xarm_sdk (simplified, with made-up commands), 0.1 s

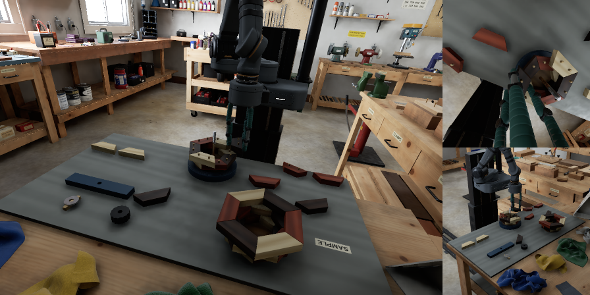R 374 15 116, 1 1 -100, 97 -25 0, 52. Base. Camera 1058 161 459, -85 -26 -47, -33 94 8
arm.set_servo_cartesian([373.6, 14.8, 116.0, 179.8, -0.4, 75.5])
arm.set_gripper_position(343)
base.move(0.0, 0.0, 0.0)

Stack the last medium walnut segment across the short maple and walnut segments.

arm.set_servo_cartesian([376.4, 9.7, 110.3, 180.1, 0.1, 83.1])
arm.set_gripper_position(284)
base.move(0.1, 0.0, 0.0)
